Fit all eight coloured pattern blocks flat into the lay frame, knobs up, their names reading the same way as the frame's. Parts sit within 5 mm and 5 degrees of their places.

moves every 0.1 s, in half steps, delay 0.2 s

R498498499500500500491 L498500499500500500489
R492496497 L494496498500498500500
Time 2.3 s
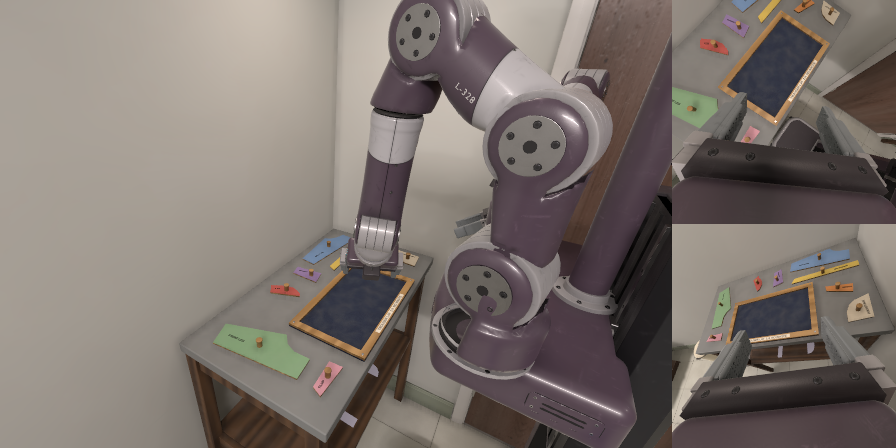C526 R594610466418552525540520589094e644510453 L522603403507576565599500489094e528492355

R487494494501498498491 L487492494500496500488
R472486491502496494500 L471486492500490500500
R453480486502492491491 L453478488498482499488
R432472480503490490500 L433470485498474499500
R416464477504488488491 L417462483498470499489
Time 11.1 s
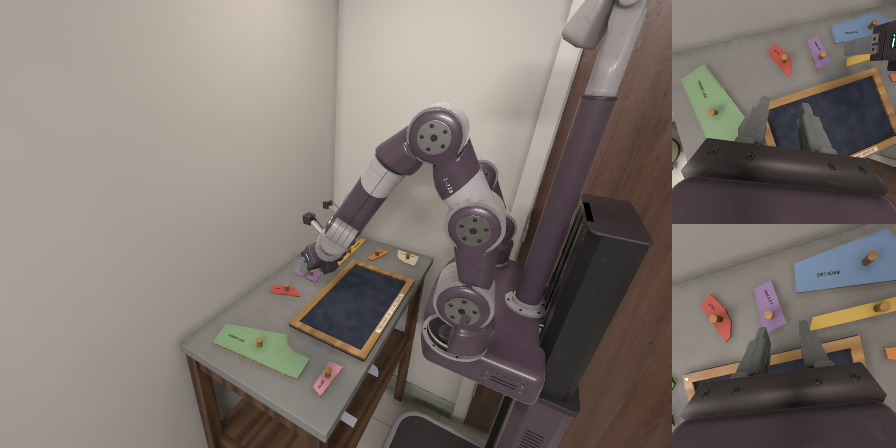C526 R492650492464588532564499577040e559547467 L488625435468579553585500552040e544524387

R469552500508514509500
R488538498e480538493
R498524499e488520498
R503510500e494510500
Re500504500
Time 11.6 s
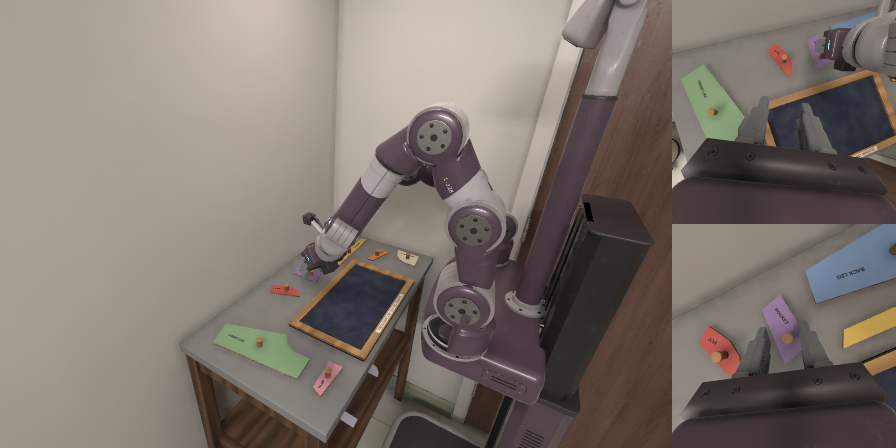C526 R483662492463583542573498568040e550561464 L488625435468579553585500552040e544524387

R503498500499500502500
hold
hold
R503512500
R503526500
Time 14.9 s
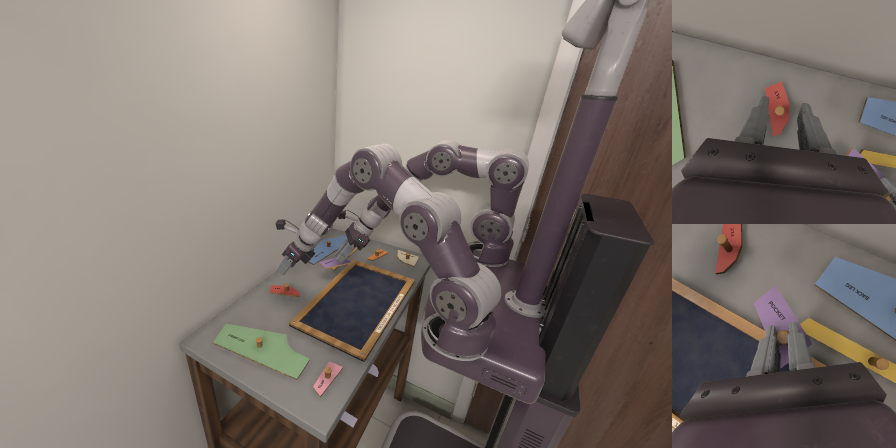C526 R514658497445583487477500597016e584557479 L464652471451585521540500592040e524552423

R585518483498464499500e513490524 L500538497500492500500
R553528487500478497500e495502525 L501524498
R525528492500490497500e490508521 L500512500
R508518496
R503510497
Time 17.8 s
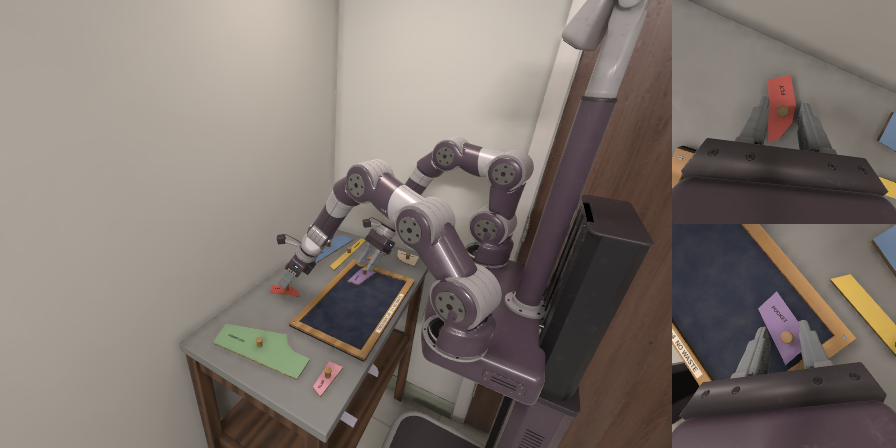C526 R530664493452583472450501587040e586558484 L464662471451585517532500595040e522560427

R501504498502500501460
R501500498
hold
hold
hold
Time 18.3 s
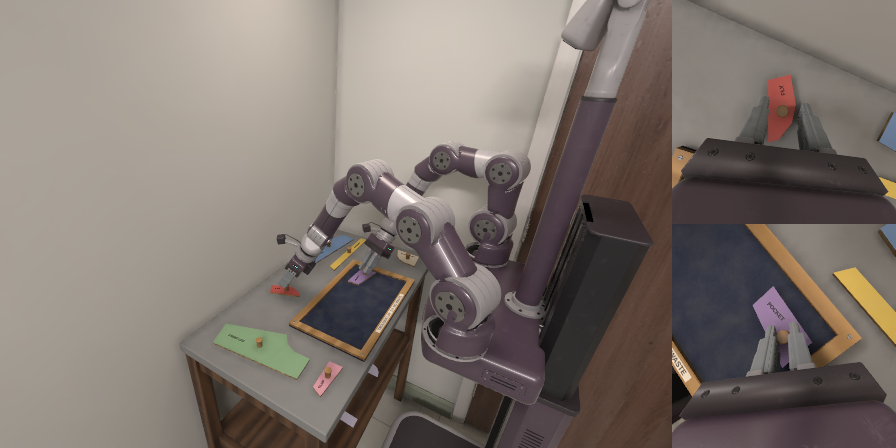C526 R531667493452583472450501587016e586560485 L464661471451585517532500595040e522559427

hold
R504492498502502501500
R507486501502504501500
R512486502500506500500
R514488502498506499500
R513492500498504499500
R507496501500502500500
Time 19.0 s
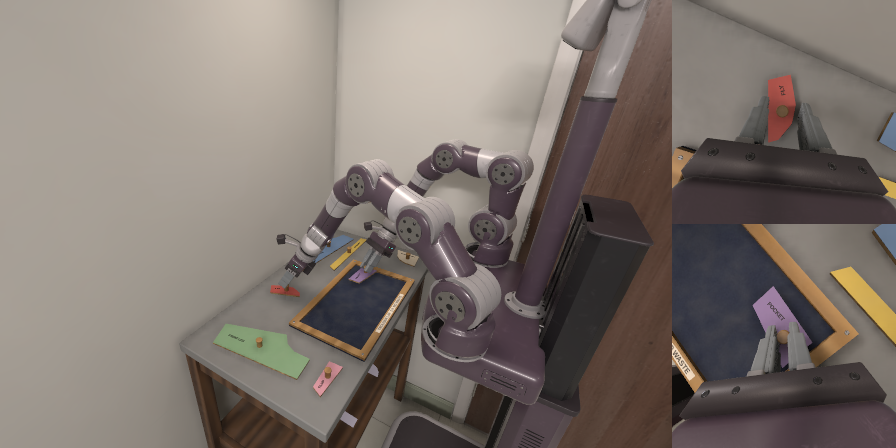C526 R532665493451583474453500588016e588558484 L464662471451585517532500595040e522560427

R503498500500502500500
hold
hold
R501500498 L500512497
R501504498497500500500 L498524499
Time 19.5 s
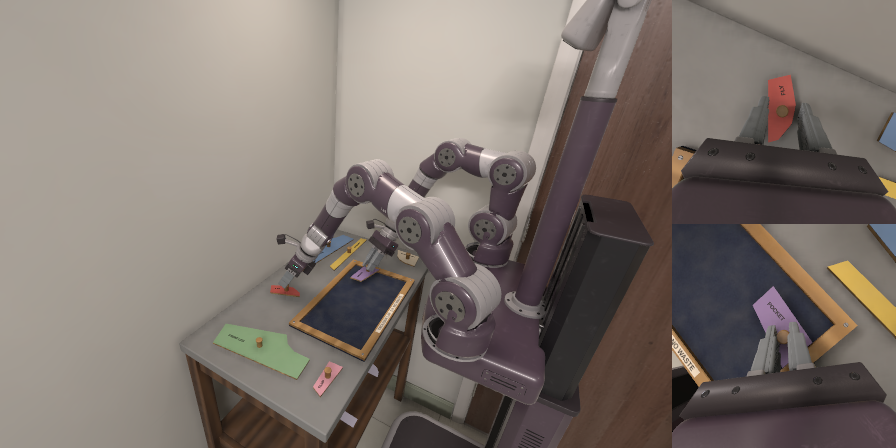C526 R533665494450583474455501589016e589557484 L464662471451585517532500595040e522560427

R501508498 L500528497
R500510500 L501524498
R503508500 L501514498
R504506501 L501506498500500500460
hold
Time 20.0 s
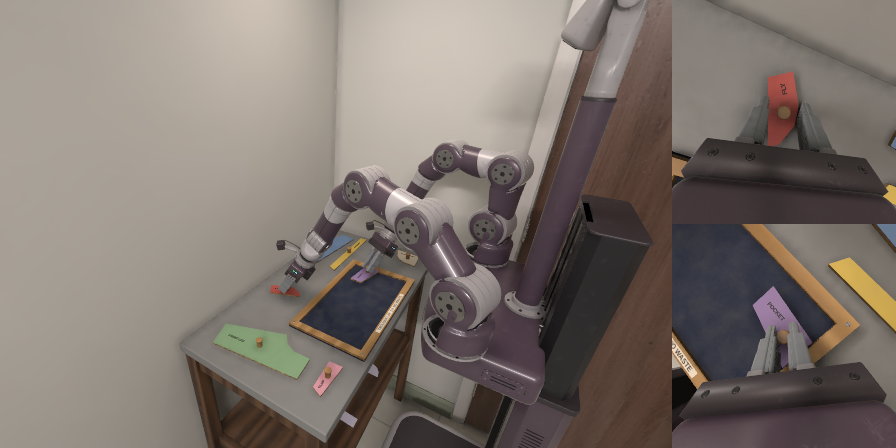C526 R533667494450583473455502589016e588559485 L463668471451585517532500595040e521565428

R503502500
hold
hold
hold
hold
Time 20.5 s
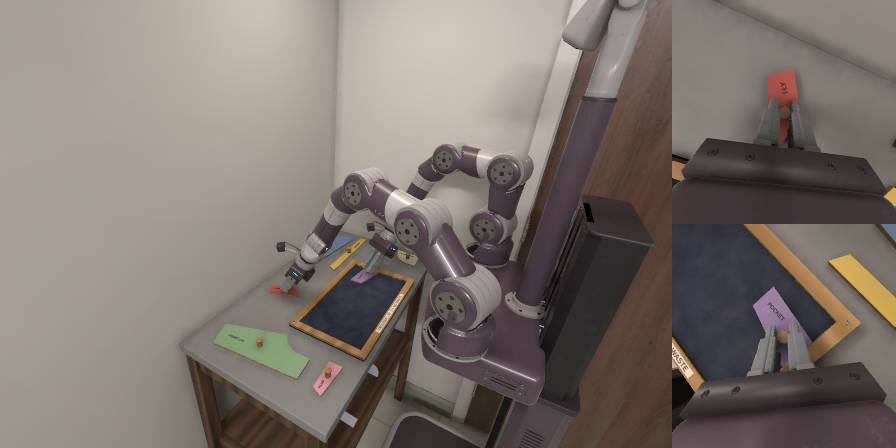C526 R534667494450582473455502589016e588560485 L463668471451585517532500595016e521565429

R501498498500500500500
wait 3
R501500498500500500511 L501486498
L501470498
L506454500500504500500
R501494498 L514448499500510500500
R501484498 L530458502500522500500
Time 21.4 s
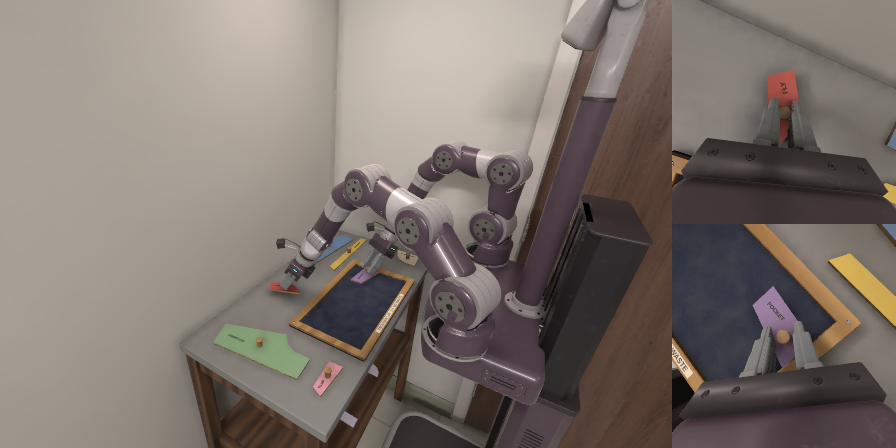C526 R534668494450582473455502589027e588560485 L463662471451585518533500594016e522560427

R501470498 L546472507500536500500
R496452505501504498500 L563486512500550500500
R486438514501510498513 L575496514500562500500
R467434533501522498500 L582502512500566497500
R448434555501536498500 L585502511500568497500
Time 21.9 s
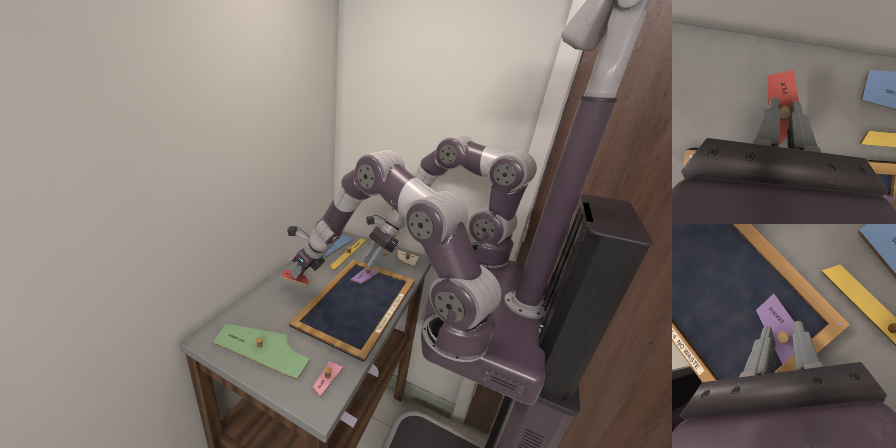C526 R532658496450583475458502591032e590553483 L477656474460585534566501575016e529553421

R427446580501550498500 L583502513500568497500
R413462594501558498500 L585502514500566497500
R414480592501558498500 L584502516501566498500
R427490580503552500500 L582500514501568498500
R451494555504538501500 L585498511498568499500
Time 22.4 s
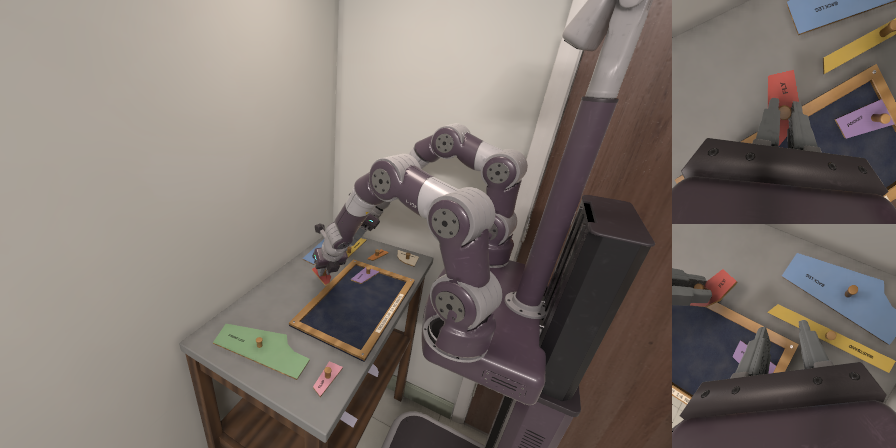C526 R513646517446584500502502600040e582548486 L499656478487585551597501523016e535553415

R470496532503524500500 L586498513498568499500
R487496512 L585500511500568497500
R496498502502504501500 L586500513500568497500
R500498500 L585500511500568497500
R501498498502500501500 L582498512501566498500
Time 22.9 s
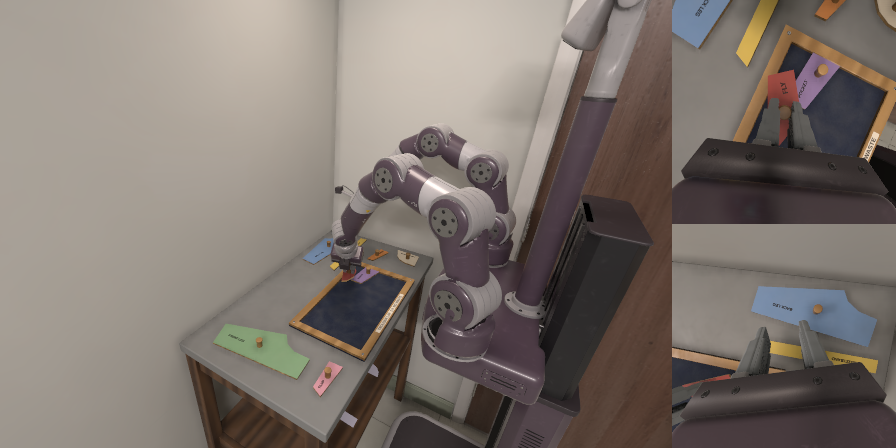C526 R505646526447584511522501598040e576548488 L522656482519586548592501461016e536554418

L576502509501562498500
L563506509500552500500
L546518505498538499500
L530526502501524498500
L514526499501510498500
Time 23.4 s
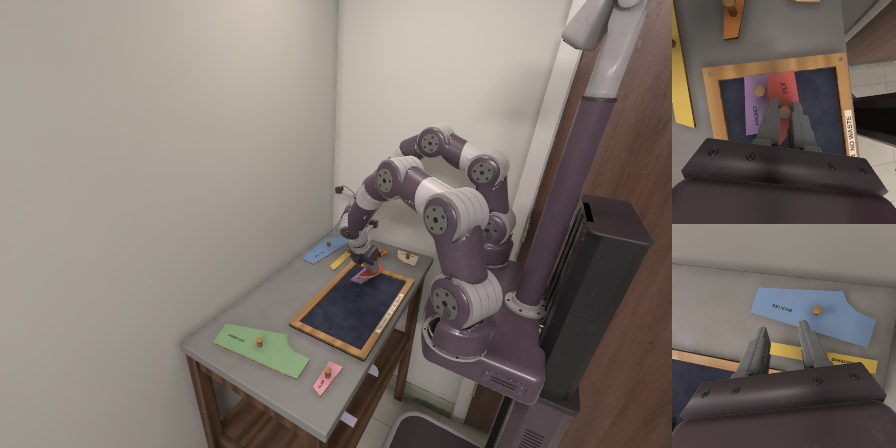C526 R505646526447584512522500598040e576548488 L539658485540586532562500422016e539557426

L504518498
R501498498 L501510498
R501498498 L500506497
hold
hold
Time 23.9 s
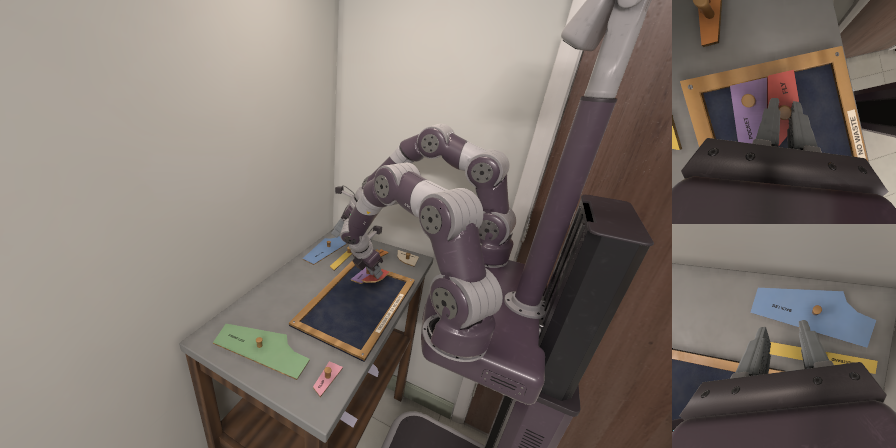C526 R505646526447584512522500598040e576549488 L541663485542586530558500419016e538561428

hold
hold
hold
L501498496
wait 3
L500502500
L502508501
L503512500
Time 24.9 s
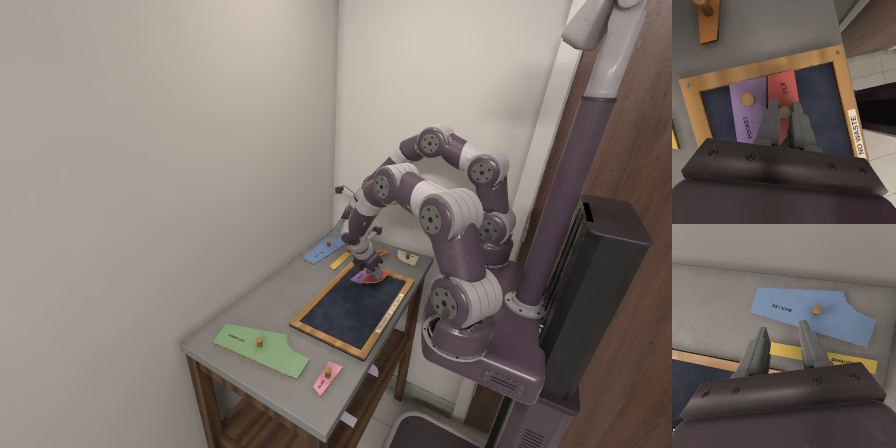C526 R505646526447584512522500598040e576549488 L541663485542586530558500419016e538561428

L501512498
L500508500
L499504502
L500502500
hold
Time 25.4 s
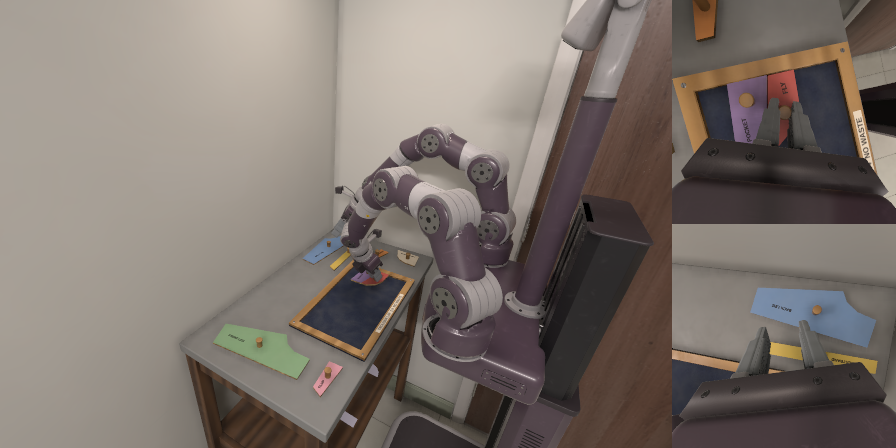C526 R505646526447584512522500598040e576549488 L541666486542586530558500419016e538564429

hold
L501500498500502500511
hold
hold
hold
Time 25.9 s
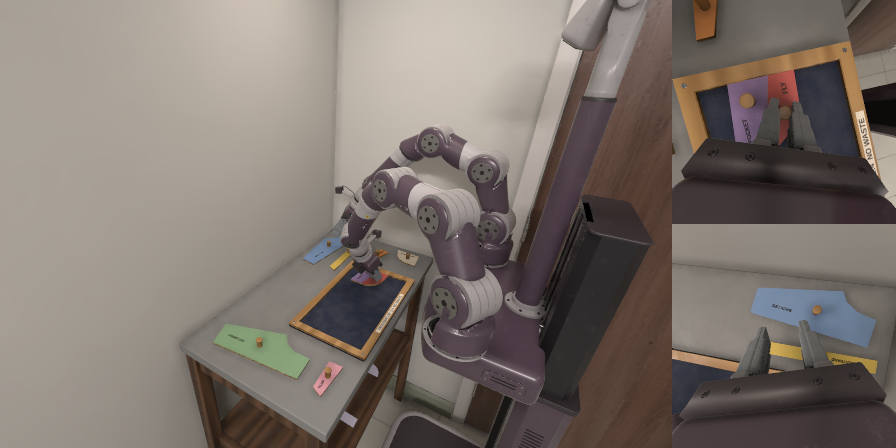C526 R505646526447584512522500598040e576549488 L541667486542586530558500418027e538564430

hold
L500496497
L500494497
L501484498
L501472496
L496456492500498500500
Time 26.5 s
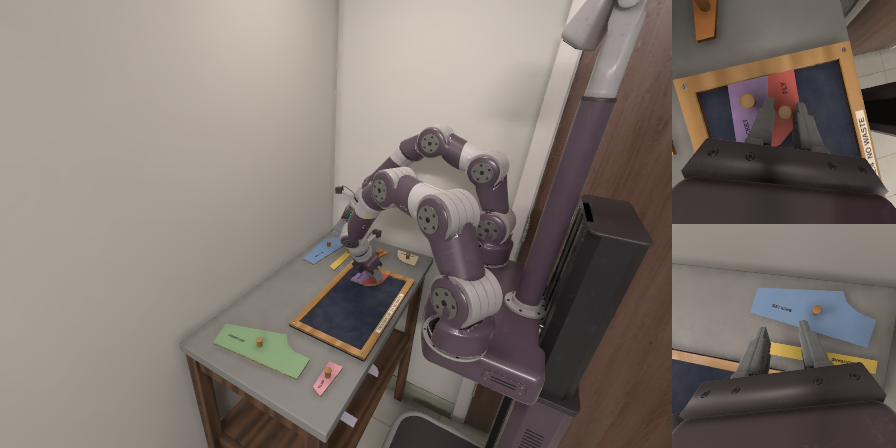C526 R505646526447584512522500598040e576549488 L541666486542586530558500418027e538563429

L488444487500494500513
R503498497502506501500 L469450471500488500500
R504498498502516504500 L448464453500480500500
R507496501504528508500 L428480437499474502500
R510494503504542511500 L414492422499470502500
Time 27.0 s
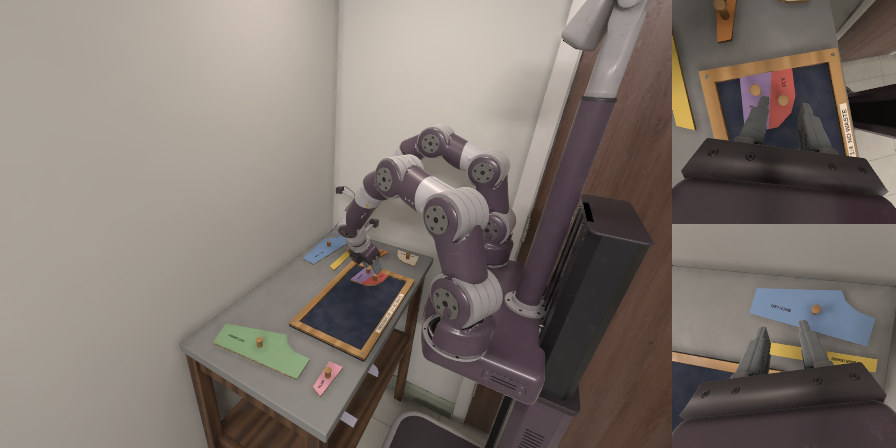C526 R505646526447583515527500596040e576549487 L534654480539586534565501424040e537553421

R513496506505554512500 L408498417499466502500
R516498506507560511500 L408500417497466500500
R518498507508562506500 L407502418497466500500
R516498509505562504500 L407502418497466500500
R516498509503564503500 L405502417496464502500
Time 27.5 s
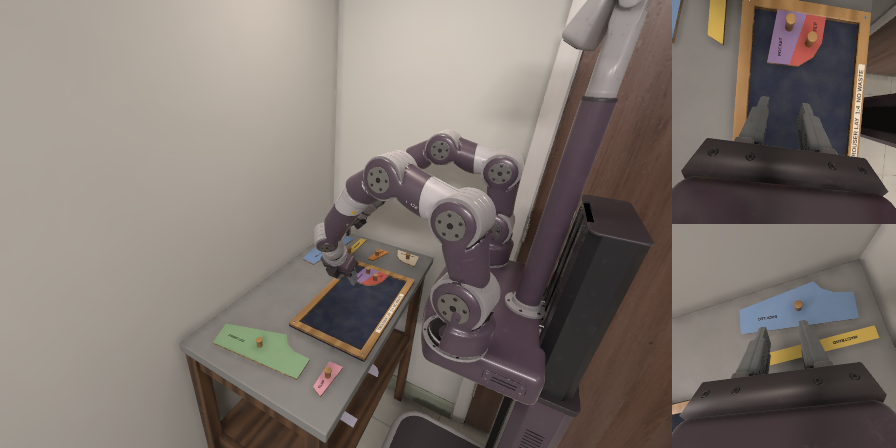C526 R509645528454577544569500572040e579551478 L510653459527586544585500447040e528550407

R516496509502564501500 L408500417497464503500
R519498508500564500500 L408500417497464503500
R520498507498564499500 L405500417496466502500
R519498508494564498500 L405500417497466500500
R519502508491564498500 L405500417497464500500
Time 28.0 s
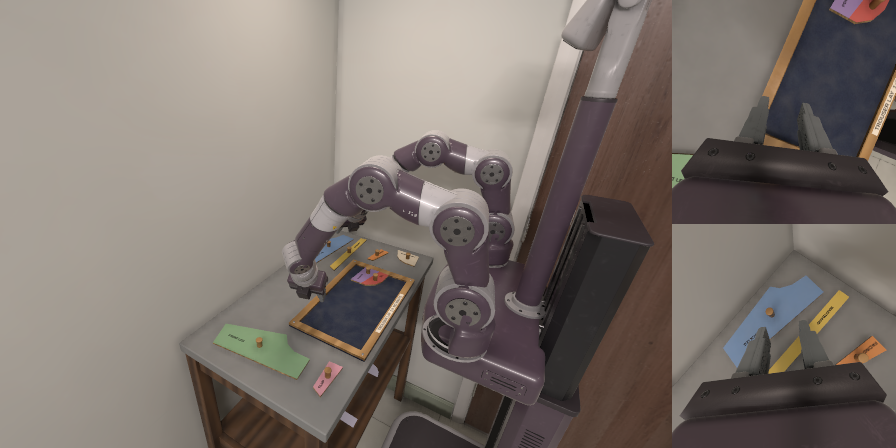C526 R514645530487577563598500520040e568552476 L484653437511587549597500477040e520550393

R520512507487562500500 L407500418496464502500
R519524505487560502500 L410500421497466503500
R518538507486552504500 L423506430499470502500
R513550506488542505500 L440514444497476500500
R509554505492526504500 L462528465499484502500
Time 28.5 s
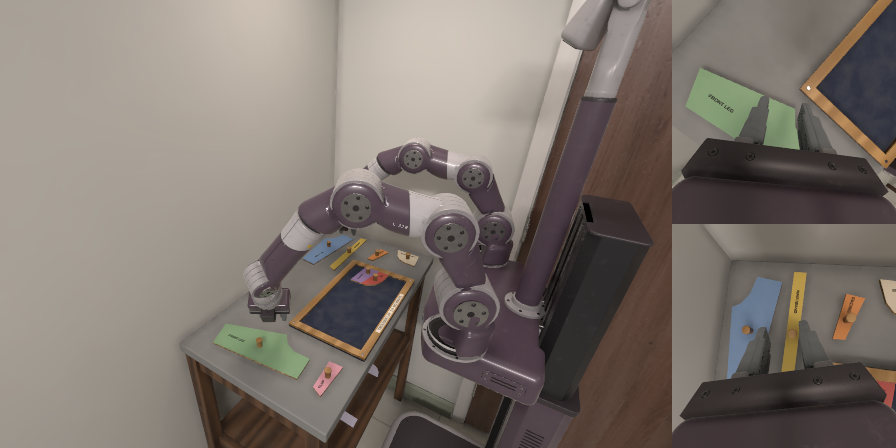C526 R519651531520584551594499465040e559560481 L460654416496587549600500508040e511554382

R507550504496514502500 L479536482499490502500
R504538501 L491530492
R503524500 L500520497
L503510497
R503500500 L503502500
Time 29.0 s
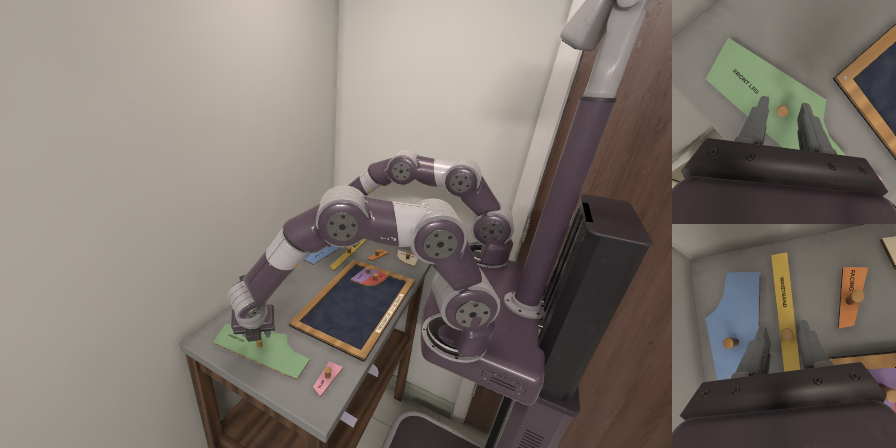C526 R520663532526586545588498453040e555568484 L454661411492588548599500516040e506560380

hold
hold
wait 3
L504496501
hold
hold
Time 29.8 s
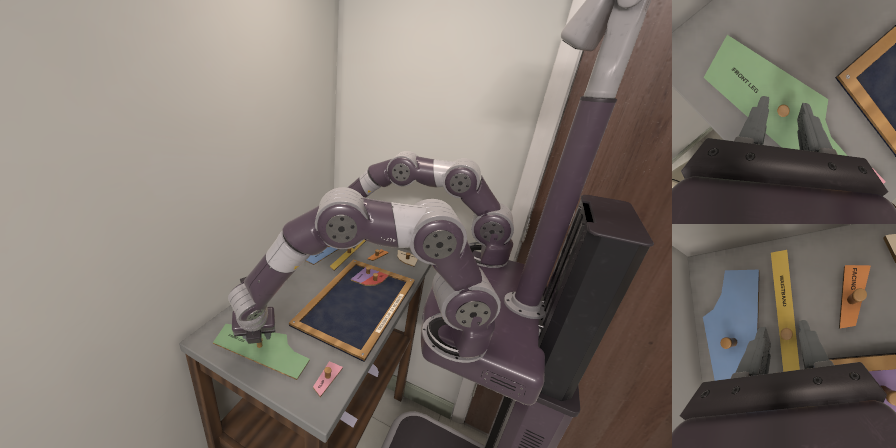C526 R520663532525586545588499453040e555568484 L454662411492588548599500516040e506560380

hold
R505512504
R506526505
R505530504
R503526500 L502498501
R503516500
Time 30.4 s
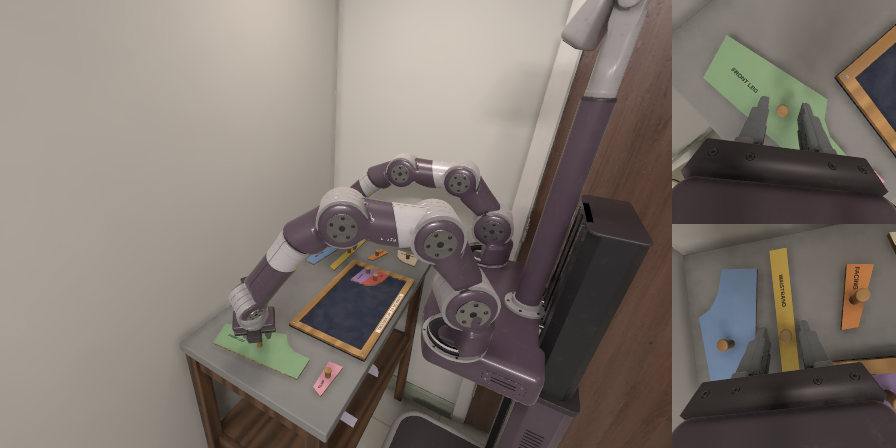C526 R521667532526586545588498453040e554571485 L454661411492588548599500516040e506560380

R503508500500500500460
hold
hold
hold
hold
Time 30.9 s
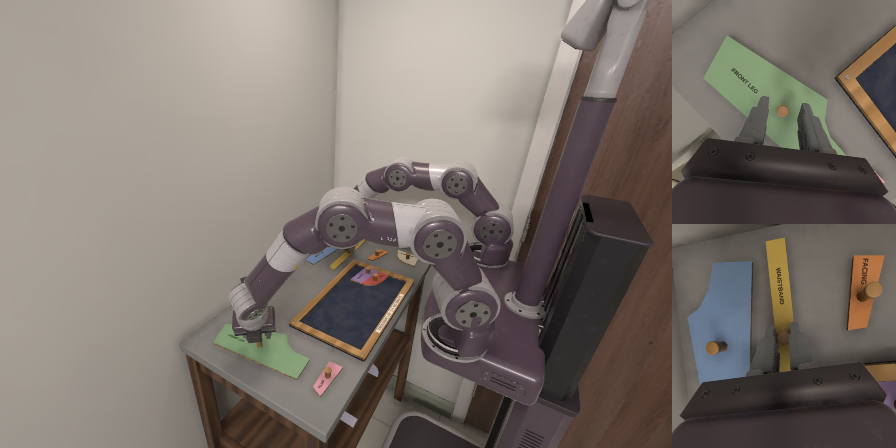C526 R521670532526586545588498453016e553573486 L454661411492588548599500516040e506560380

hold
R503484500
R503470500
R501456496500496500500 L503498500
R499448492500490500500
R497456482500478500500
R493472471500466500500
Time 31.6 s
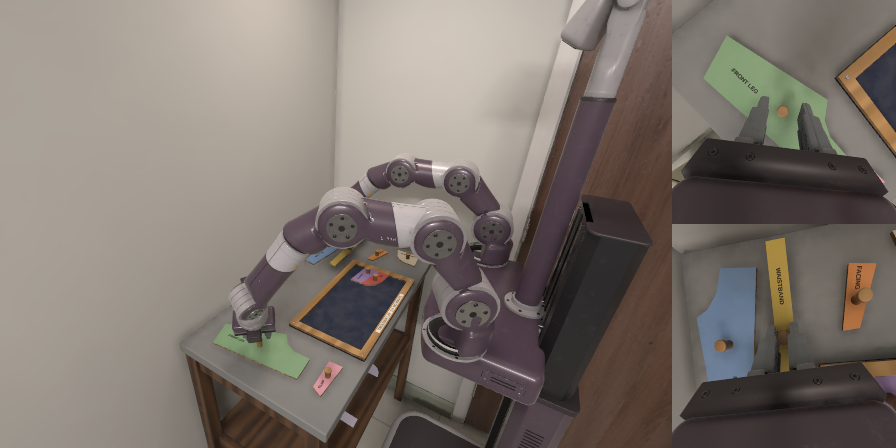C526 R520663532524586545589499455016e556566484 L454662411492588548599500516040e506560380

R490486460500452500500
R487494450498440499500
R485498446498436499500
R485500446500436500500
R485500446499436502500
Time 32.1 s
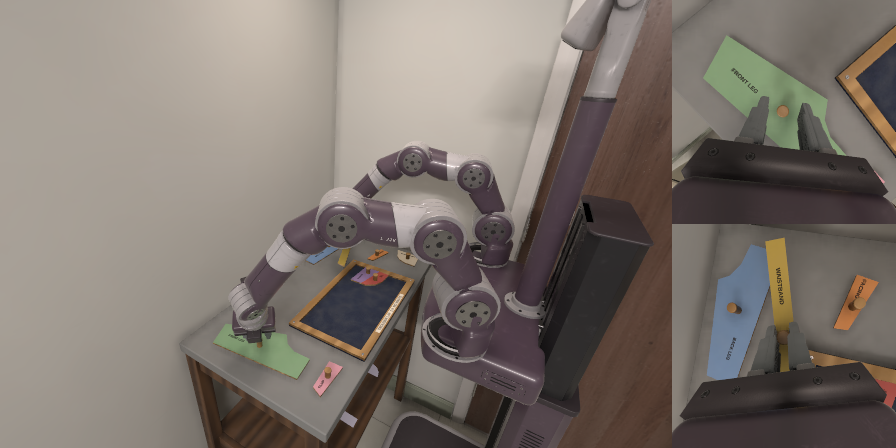C526 R517658522503586551600498496016e562557476 L454662411492588548599500516040e506560380

R485500446497436500500
R487498447498436499500
R487498447500434500500
R485498446499434502500
R487500444497436500500
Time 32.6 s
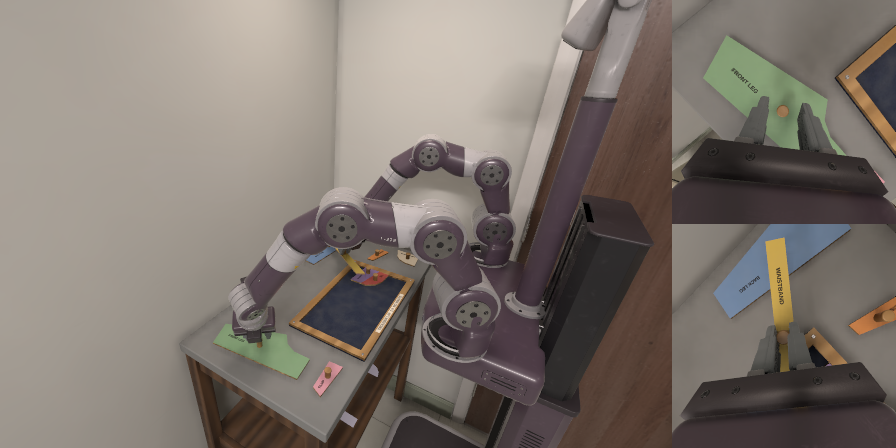C526 R513658508474586544584498554016e570552470 L454662411492588548599500516040e506560380

R487500447497436500500
R487500447499434502500
R487498447499436502500
R487496447500434500500
R487496447500434500500
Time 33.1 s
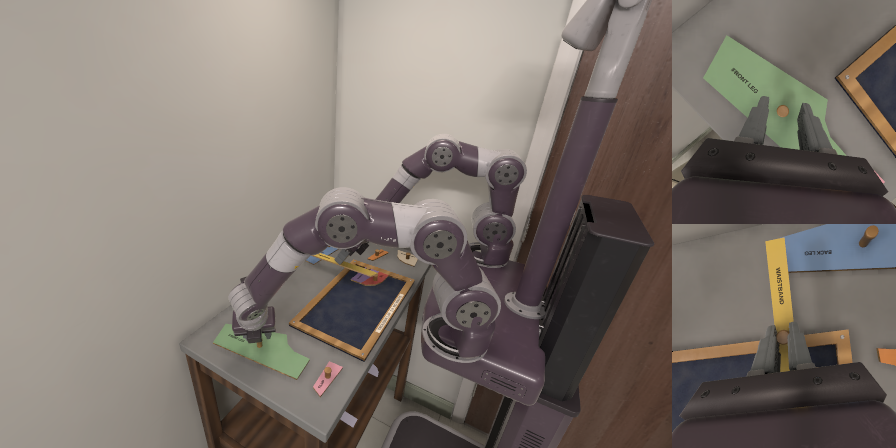C526 R508658493453586520538499593016e577553469 L454662411492588548599500516040e506560380

R487498447497436500500
R487498447497434500500
R486498449499434502500
R486498449499434502500
R487496447499434502500
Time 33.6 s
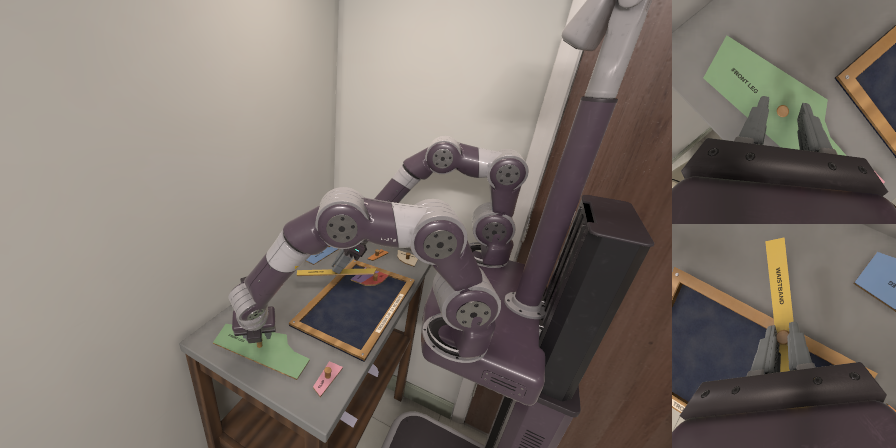C526 R504658478451586488477500597016e575555471 L454662411492588548599500516040e506560380

R487496447499436502500
R487498450499436502500
R488500456499442502500
R488504461499450502500
R494516474500466500500
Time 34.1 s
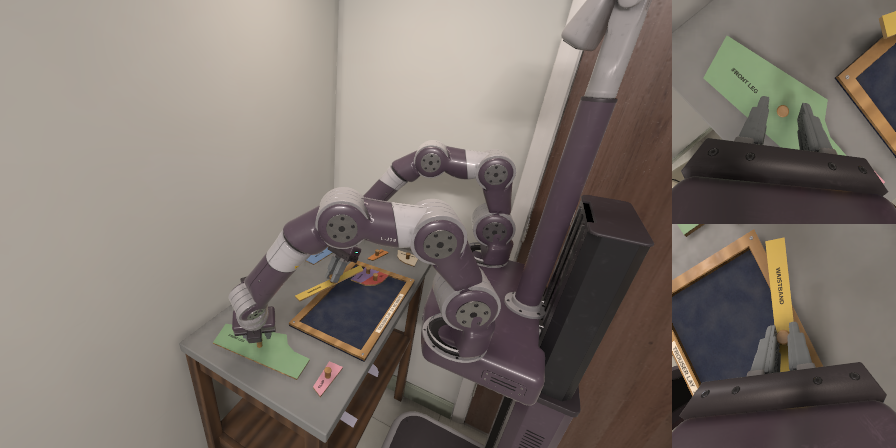C526 R501658463466586462425500566016e566559472 L454662411492588548599500516040e506560380

R497526485500480500500
R498522493499490502500
R500516497
R502510501
R503506500
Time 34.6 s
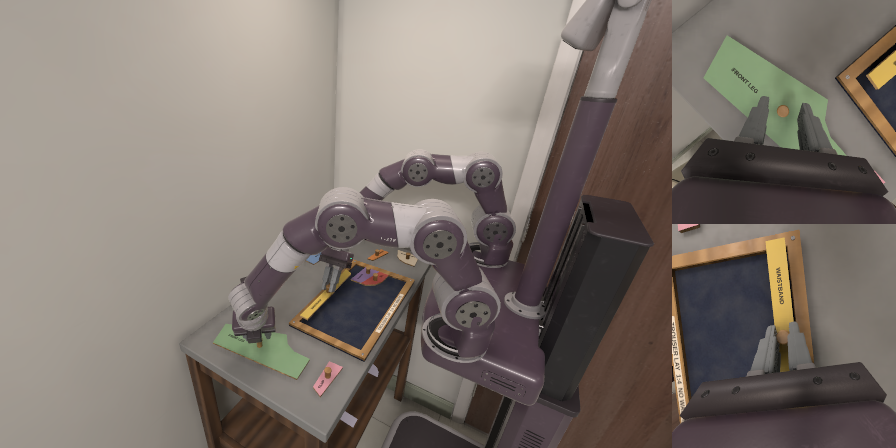C526 R499663457476586454412501547016e561565472 L454662411492588548599500516040e506560380

R503502500
hold
hold
R503502503 L504510501
R502508504498500499500 L504524501
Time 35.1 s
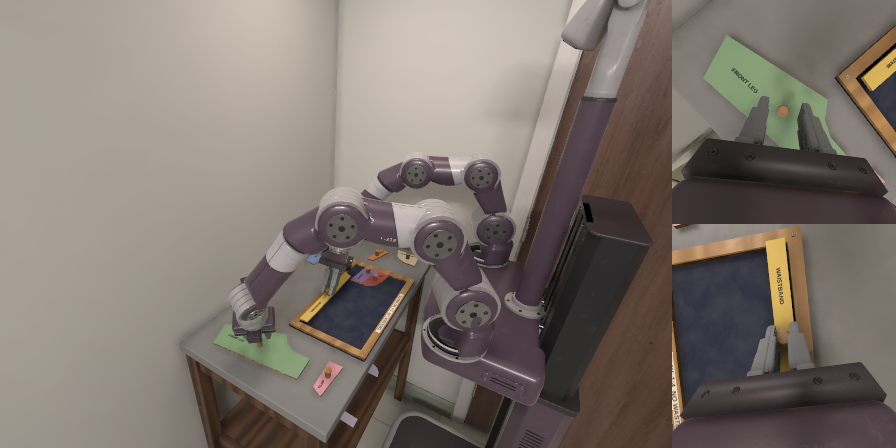C526 R499665457476586454412500547016e561566472 L454662411492588548599500516040e506560380

R500512503 L503528500
R502510501 L503524500
R502508501 L503514500
R499504502 L503506500499500502460
R499502502
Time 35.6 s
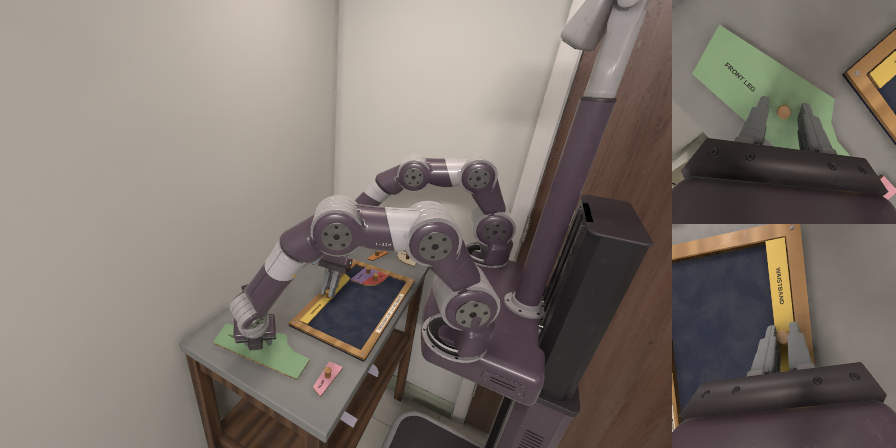C526 R498668458477586454412501547016e559568473 L454668411492588548599500516040e504565380

hold
hold
R502500501502500501511
hold
hold
hold
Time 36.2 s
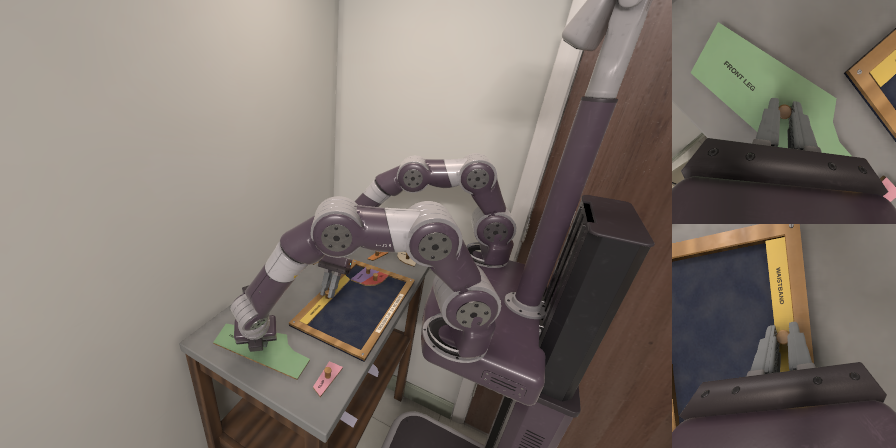C526 R498668458477586454412501547027e559568473 L454668411492588547599501516017e504565381

hold
R501498498
R501496498
R502486501
R503472503499502502500
R505456504499504502500
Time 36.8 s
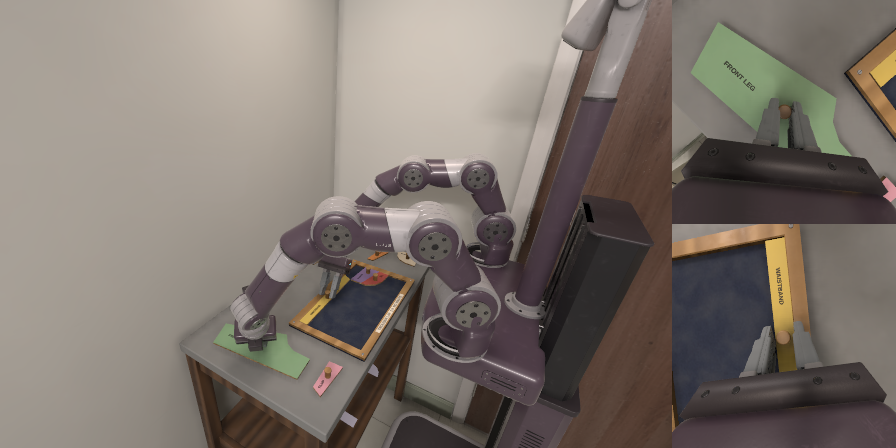C526 R498668458477586454412501547027e559568473 L454668411492588547599501516017e504565381

R509446508500510500513 L504496501
R516448519501522498500 L504486501
R524460531501536498500 L503470503e513486498
R530478541500550500500 L506454505502498501500e521472502
R536492551498560499500 L512444513500492500500e527462505
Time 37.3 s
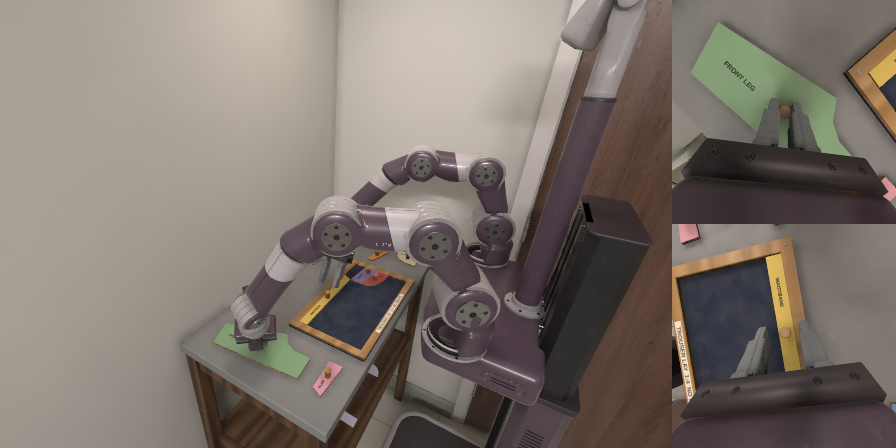C526 R500656461471586458419501558040e567557472 L454667411492588547599500516017e505563381

R539498556500564497500 L524454531500482500500
R539500556503564497500 L538472548500474500500
R539500556503566497500 L556486563500464500500
R540500555501566498500 L568492571501456498500
R543500557501566498500 L580496573501452498500
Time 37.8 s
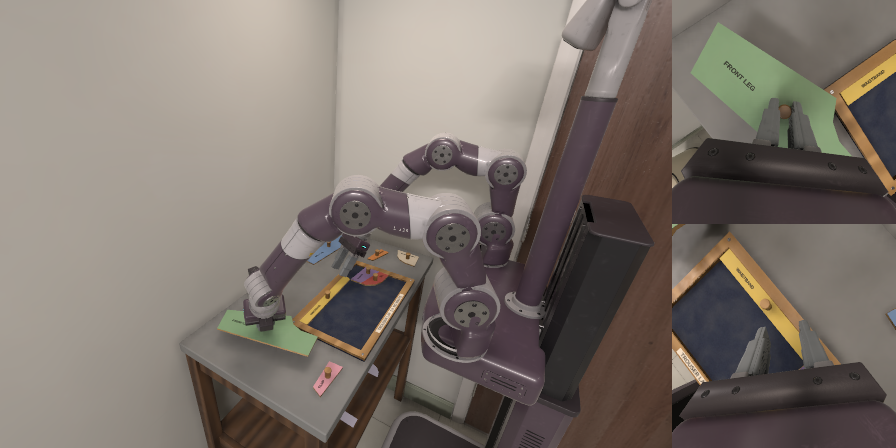C526 R509654475454586480463501593040e580550471 L460656419484588545595501532017e516553387

R542500559503566497500 L587498568500452500500
R539500556503566497500 L591498563500452500500
R537500555501566498500 L594498559501452498500
R540500555501566498500 L598498554501452498500
R540500555501566498500 L602500552501452498500
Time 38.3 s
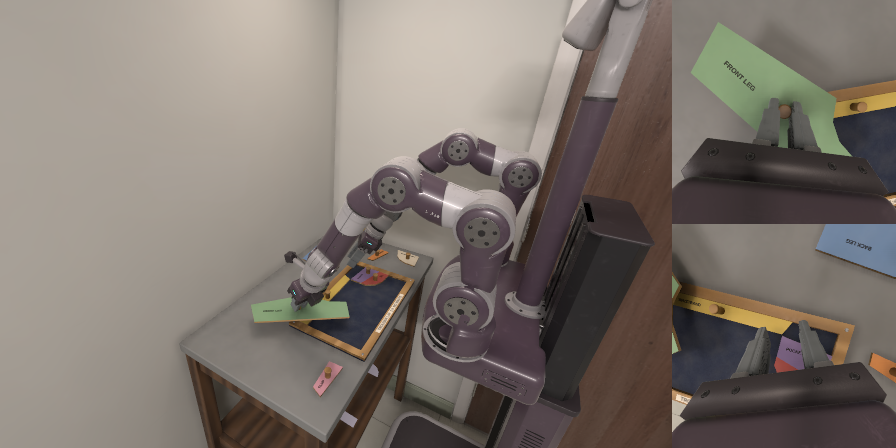C526 R520654491453587511524501597040e587548469 L483656438465587533570501571017e539550397

R539498556501568498500e500498497 L608500549501452498500e555496541
R540498558501568498500 L610498546501452498500
R542500556500566497500 L614498544501452498500
R542500556500566497500 L618502540501452498500
R540498555501566498500 L612504532501456498500
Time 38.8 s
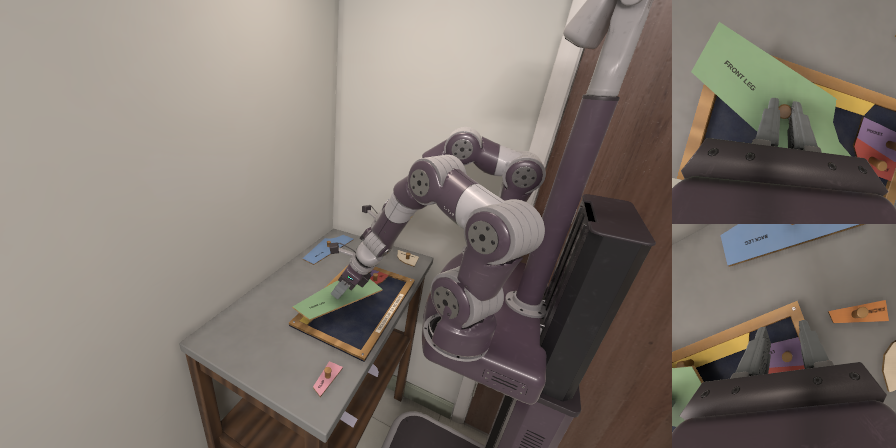C526 R532654506469588536576500564040e587547470 L512656451453587515530500595017e556550407

R540498555501568498500 L600508524500462497500
R539498554501566498500 L571518515500474497500
R537500552501564498500 L543528511501484498500
R532504546501556498500 L518526507
R526512535501544498500 L503518503
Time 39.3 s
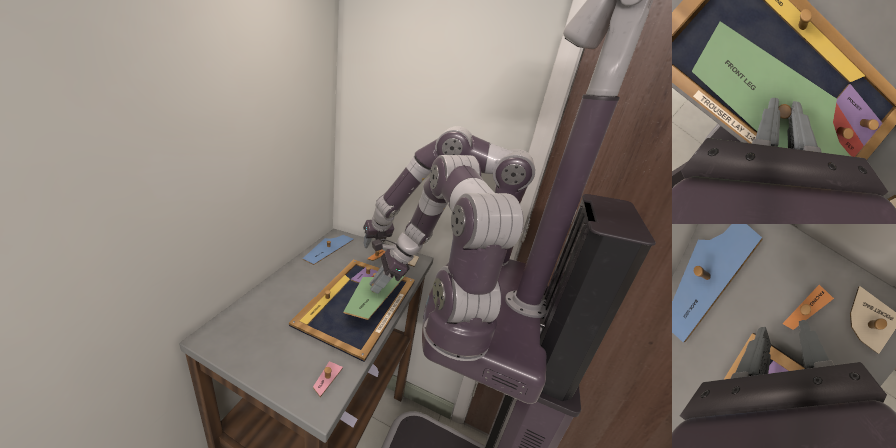C526 R543655521497589546600499508040e582548475 L537659458451587498496500600017e566554418

R516526521500528500500 L500512500
R509534511502516501500 L501506498
R505530504
R501518498
R500508497 L500498497
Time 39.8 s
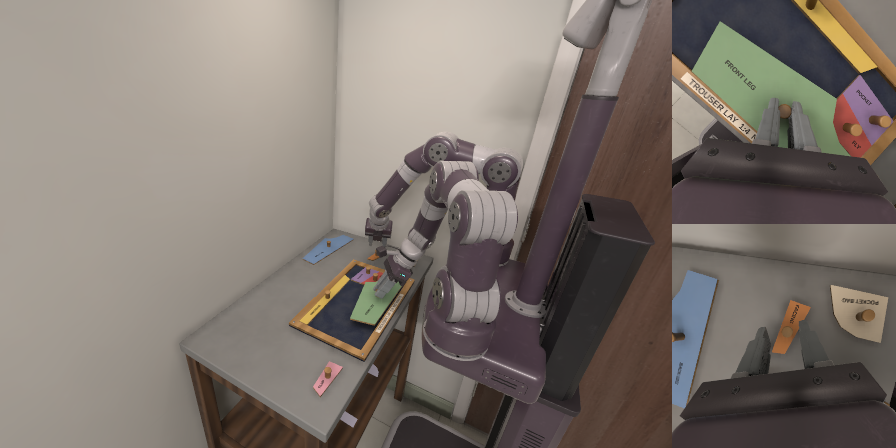C526 R548661528511588545598499478040e577554480 L538663459452588498494499600017e567556420

hold
hold
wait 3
R501498496 L500500497
hold
R500498497 L500498497
